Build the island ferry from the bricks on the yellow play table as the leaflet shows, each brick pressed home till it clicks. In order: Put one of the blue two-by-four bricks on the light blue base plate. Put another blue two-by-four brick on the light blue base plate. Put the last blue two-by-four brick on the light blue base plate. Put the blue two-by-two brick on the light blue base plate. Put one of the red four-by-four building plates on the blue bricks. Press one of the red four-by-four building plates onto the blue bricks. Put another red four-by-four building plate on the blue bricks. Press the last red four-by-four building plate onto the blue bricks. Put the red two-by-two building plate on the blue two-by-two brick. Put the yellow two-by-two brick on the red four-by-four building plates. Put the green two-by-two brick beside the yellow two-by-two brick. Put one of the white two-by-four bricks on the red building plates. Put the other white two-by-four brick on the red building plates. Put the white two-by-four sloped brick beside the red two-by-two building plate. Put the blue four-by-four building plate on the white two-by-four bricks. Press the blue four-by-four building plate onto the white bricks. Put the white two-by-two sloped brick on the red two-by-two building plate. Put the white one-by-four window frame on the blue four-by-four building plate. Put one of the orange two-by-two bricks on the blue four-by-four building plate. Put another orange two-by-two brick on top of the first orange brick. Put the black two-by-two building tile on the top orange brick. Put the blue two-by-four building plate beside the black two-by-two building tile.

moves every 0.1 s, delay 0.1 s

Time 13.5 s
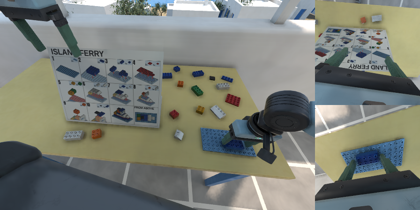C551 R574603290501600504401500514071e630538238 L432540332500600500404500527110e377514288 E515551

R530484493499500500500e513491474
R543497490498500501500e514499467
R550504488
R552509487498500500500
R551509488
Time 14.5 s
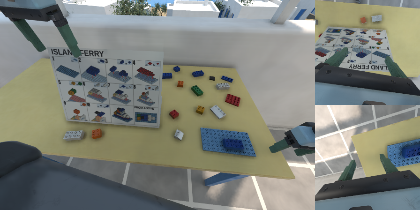C551 R610604281500600500401500514071e639539211 L432540332500600500404500527110e377514288 E515551

hold
hold
R499495500e500501499 L500495500e501505505
R499487500501500500500e499502498 L500487499e503506509
R499480501e499499497 L500480499e503497507
R500475500e498496498 L500475500501500500500e503484502
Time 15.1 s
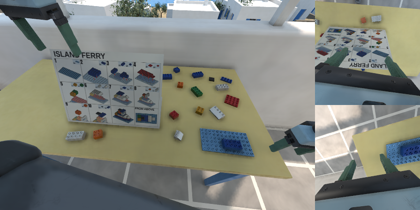C551 R610603282500600501401500514071e639543211 L433540333500600500404500527110e378519291 E515551

R500471500e498495499 L500471500e503477500
R500476500e498494500 L500476500e502478499
R499481500e498492500 L500481500e501481499
R499482500e497492500 L500482500e501481499
R500480500e497493500 L500479500e501479499
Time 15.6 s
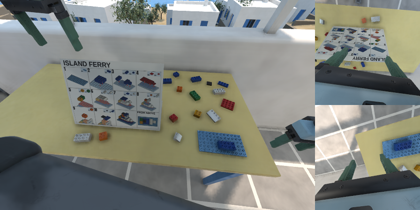C551 R611601285500600501401500514071e639551213 L433538336500600501404500527110e380519294 E515551

R500483500e496495500 L500483500e501480499
R500491500e496499500 L500491501499500500500e500485498
R500499500499500500500e497504500 L500499501
Re498505501
hold
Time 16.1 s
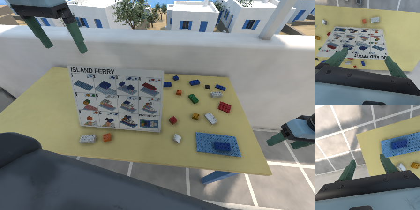C551 R612604287500600500401500514071e637558216 L434541338500600500404500527110e380520295 E515551

hold
hold
B501502500
B503505501
R499500500 B506508503
B509512504
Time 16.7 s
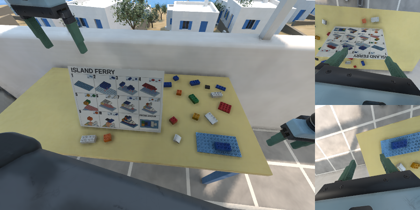C551 R612604287500600500401500514071e637558217 L434541338500600500404500527110e380520296 E515551

B512516504
B514519505
B517522506
B519526507
B520529508
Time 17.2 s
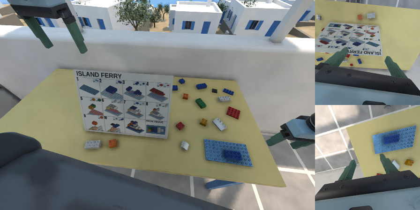C551 R612604287500600500401500514071e636558218 L434541338500600500404500527110e379520296 E515551

B522531509
B524532509
B525534509
B526537510
B527538511
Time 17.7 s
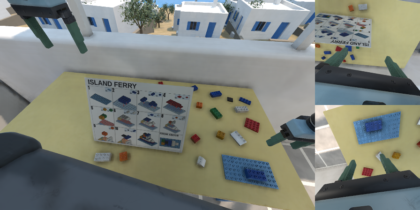C551 R612604287500600500401500514071e635558218 L434541338500600500404500527110e378520297 E515551

B528538511
B528539511
B528539510
L500500500 B528539510
B528539511
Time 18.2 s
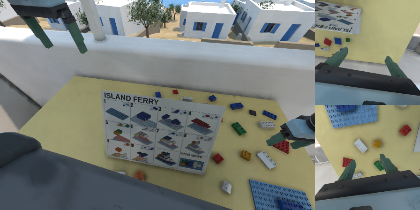C551 R612604287500600500401500514071e636558218 L434541338500600500404500527110e378520297 E515551

B527538511
B526536510
B525534509
B524533509
B523531509
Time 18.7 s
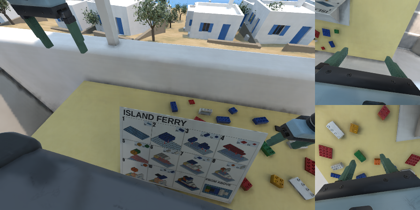C551 R612604287500600500401500514071e636558218 L434541338500600500404500527110e379520297 E515551

B521528508
B519526507
B516523506
B514520505
B511516505
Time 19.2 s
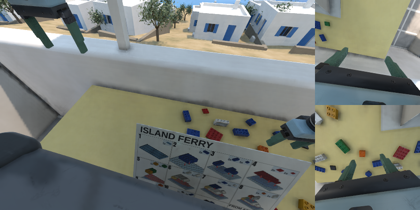C551 R612604287500600500401500514071e637558216 L434541338501600500404500527110e380520296 E515551

B509512504
B507509502
B504505501
hold
hold
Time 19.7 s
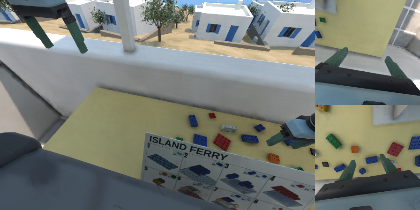C551 R612604287500600500401500514071e638558215 L434541338501600500404501527110e381520295 E515551

hold
hold
hold
E496499
E477493
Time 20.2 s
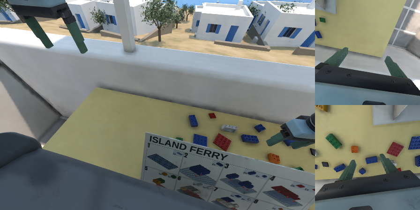C551 R612604287500600500401500514071e637558216 L434541338500600500404500527110e381520295 E515551

E446483
E412472
E385464
E374461
E380463
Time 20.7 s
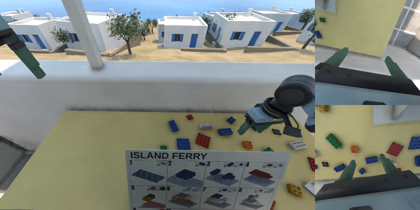C544 R583606323500600500403500476071e634560267 L399543304500600500401500489110e366522244 E493544

E403470
E438481
hold
hold
hold
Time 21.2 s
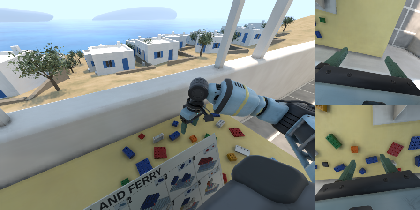C537 R539609347500600500421500439071e608563316 L378546255500600501413500450110e372525187 E469537

hold
hold
hold
R494509506500500500506
R487518512
R482526516
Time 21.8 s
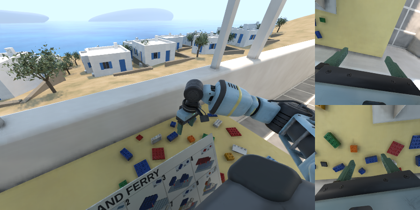C537 R535613350500600500421500438077e604565318 L378546255500600501414500449110e372525186 E469537

R479528518
R478530519
R479529519
R482524516
R487518511
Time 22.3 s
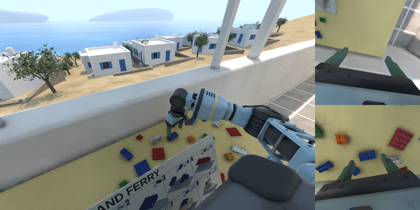C537 R524628360500600499421500438077e590573322 L378546255500600500414500449110e372525186 E469537

R493510506
hold
hold
hold
R504506501
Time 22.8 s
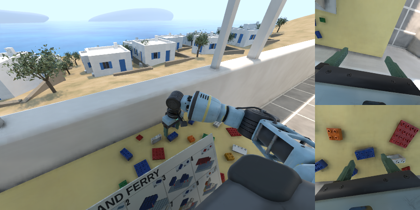C537 R523631361500600500421500438077e588575322 L378546255500600501414500449110e372525186 E469537

R508512501
R507514500
R502513500
R500515500
R500515500
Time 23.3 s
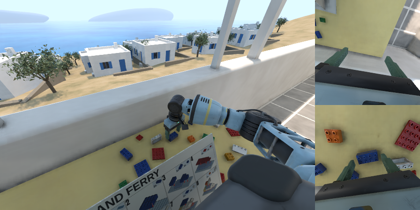C537 R525638361500600500421500438077e589577321 L378546255500600501414500449110e372525186 E469537

R500510500
R500505500
hold
hold
R499500500500500500460
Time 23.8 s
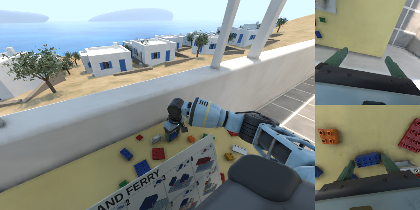C537 R525641361500600500421500438077e589578321 L378546255500600501414500449110e372525186 E469537

R499500500500500500460
R500500500500500500460
R500500500500500500490
R500497500500500500490
R500481500500500500490
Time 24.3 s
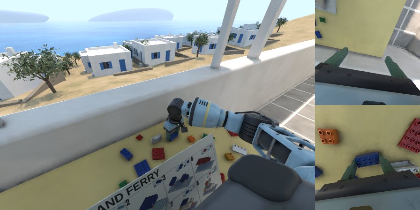C537 R525640361500600500421500438062e589578321 L378546255500600501414500449110e372525186 E469537

R500464500e505484505
R501455500e505480506
R503457498
R513469494
R527484489500501500500
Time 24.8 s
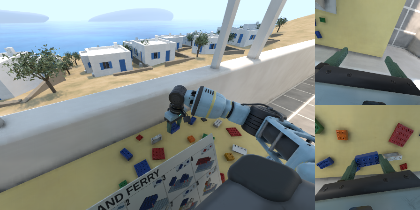C537 R527620360500600500421500438062e593570322 L378546255500600501414500449110e372525186 E469537

R539496484500502500500
R546502481499502500500
R548505480499502500500
R548506480500503500500
R548506479
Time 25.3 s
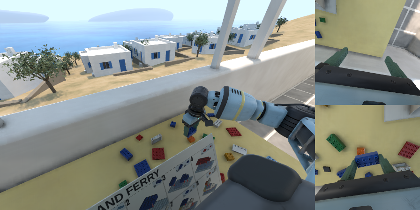C537 R551621350500600501419501442062e616562310 L378546255500600501414500449110e372525186 E469537

R548505480499502500500
R548505480499502500500
R548506480500502500500
R548506480500502500500
R548505480500503500500e518462469
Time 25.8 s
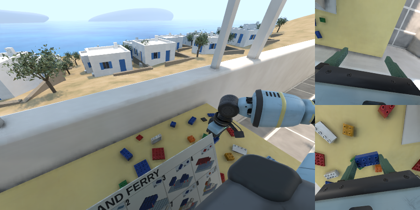C537 R576624339500600501417501444062e632542293 L378546255500600501414500449110e372525186 E469537

R548505479e514465469
R548505480500502500500e510467471
R548506480500502500500e507469472
R548505480500502500500e505472473
R548505480500502500500e504477474
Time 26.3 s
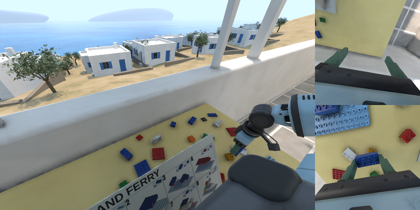C537 R602626327500600501415500448062e637525278 L378546255500600500414500449110e372525186 E469537

R549505480500502500500
R548506480500502500500
R547505480499502499500
R539504483500502499500
R529503488500502500500
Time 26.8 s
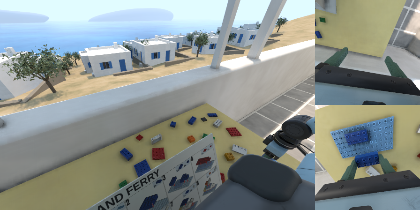C537 R626629317500600500413500451062e638516267 L378546255500600501414500449110e372525186 E469537

R516502493
hold
hold
hold
R498505500
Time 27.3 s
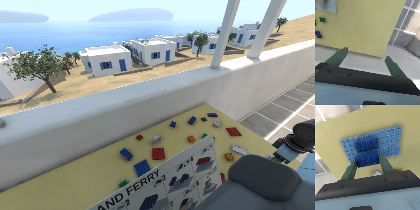C537 R630629315500600500412500452062e638516266 L378546255500600500414500449110e372525186 E469537

R498509499
R499509500
R500506500
R500509499
R501513499
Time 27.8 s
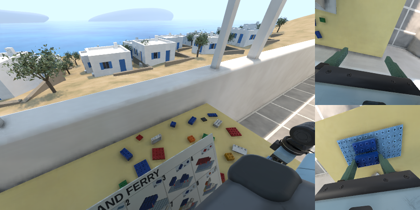C537 R630634315500600500412500452062e638518269 L378546255500600501414500449110e372525186 E469537

R502512499
R501507498
R500503498
R499502499
R498502499
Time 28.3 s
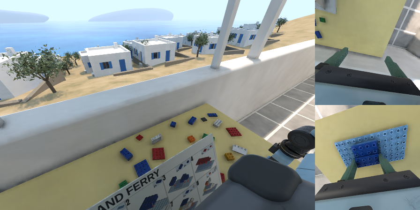C537 R630637314500600500412500452062e638520270 L378546255500600501414500449110e372525186 E469537

R497502500
R497501501
R498501501
R500504501
R501506500
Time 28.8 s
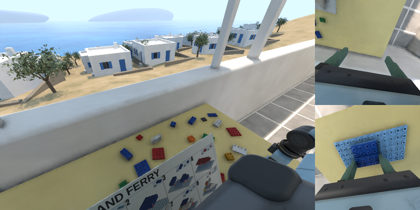C537 R630637314500600500412500452062e638520271 L378546255500600501414500449110e372525186 E469537

R501508500
R501510500
R501511500498500499500
R501511500
R501511500500500500500
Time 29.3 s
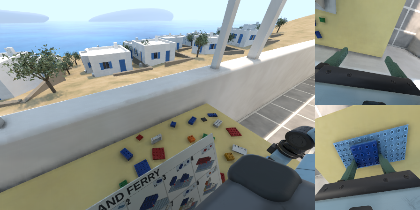C537 R630638315500600499412500452062e639521272 L378546255500600501414501449110e372525186 E469537

R501511500502500501500
hold
R501511500502500501500
hold
hold
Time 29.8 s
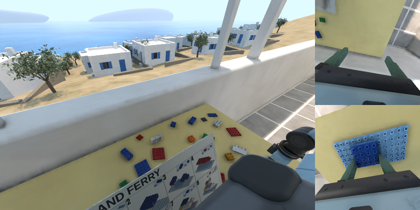C537 R630638315499600501412500452062e639521272 L378546255500600501414501449110e372525187 E469537

R501506500
R501502500500499500510e502502496
R501501500500499500509e502502496
Re501501499
hold
R500496500
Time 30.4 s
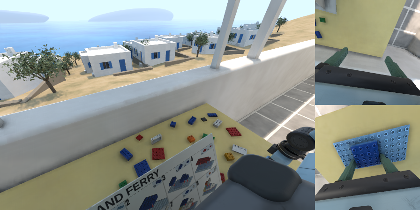C537 R630638314499600501413500451071e639521270 L378546255500600501414500449110e372525186 E469537

R501480500
R499465502
R490469511501499500500
R480483522500497501506
R473495532499496501500
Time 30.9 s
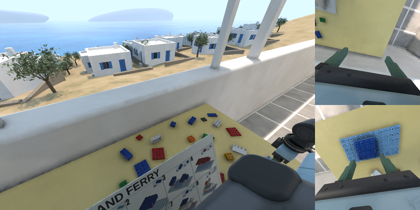C537 R627627318500600502413501450072e638516267 L378546255500600501414500449110e372525186 E469537

R468500538500495500500
R465502539500494499500
R465502539500494500500
R466503539500495500500
R466503540500495500500
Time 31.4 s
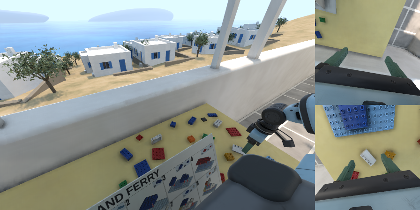C537 R610627338499600501419500442077e636529283 L378546255500600500414500449110e372525186 E469537

R465503539500495500500
R465502539500494500500
R465502539500494499500
R465503539500495499500
R465503539501495500500
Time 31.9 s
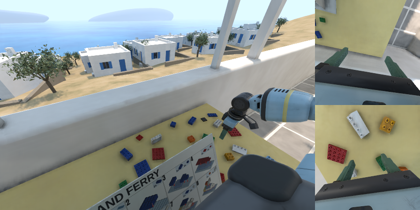C537 R591628359500600500425500434077e628551299 L378546255500600501414500449110e372525186 E469537

R466502539501494500500e468532531
R466502539500494499500
R465502540501494499500
R465502540501495499500
R467502538500495499500
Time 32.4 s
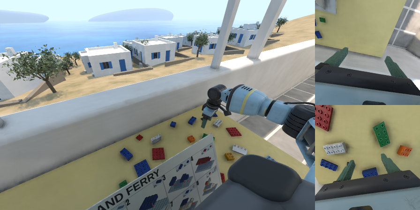C537 R573630381500600500432500427077e607566316 L378546255500600500414500449110e372525186 E469537

R472502532500495500500
R479502524501496500500
R490501513
hold
R501500501
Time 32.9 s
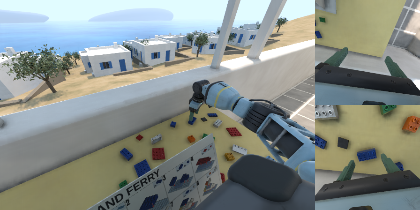C537 R562631393500600499437499423077e592568323 L378546255500600500414500449110e372525186 E469537

hold
R500502500
R499512500
R499521501
R499522501
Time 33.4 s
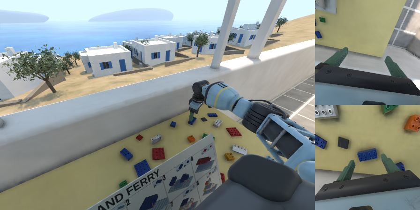C537 R562634394500600500437500422077e590570323 L378546255500600501414500449110e372525186 E469537

R500518500
R500511500
R501504500
R501501500
R500501500500500499460
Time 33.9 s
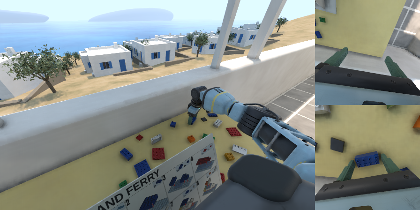C537 R562640394500600500437500423077e588572323 L378546255500600501414500449110e372525186 E469537

R500500500500500499460
R500500500500500500460
R500500500500500500490
R500496500500500500490
R500477500500500500490
